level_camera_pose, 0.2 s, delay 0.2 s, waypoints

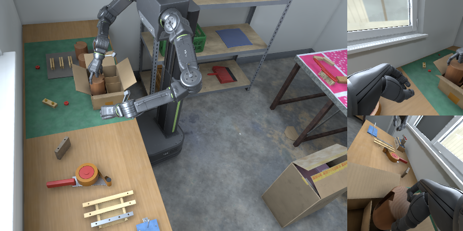R -303 1111 1180, 1 100 0, -37 0 -93, 53, tips 10 -2 104, 17 35 53, 3 92 105, -9 32 50, -18 32 45. L -192 1035 874, -10 82 57, 99 0 16, 7, tips 17 -29 105, 18 -49 105, 3 -49 105, -11 -50 102, -23 -57 92. Base. Camera 1336, 9 76 64, 99 -12 0
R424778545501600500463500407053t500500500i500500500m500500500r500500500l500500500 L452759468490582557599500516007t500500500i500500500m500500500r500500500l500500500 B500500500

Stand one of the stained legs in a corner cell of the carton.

R424779545500600499463499407038t500518501i500499500m501483502r500499500l501499500 L452759468490582557599500517008
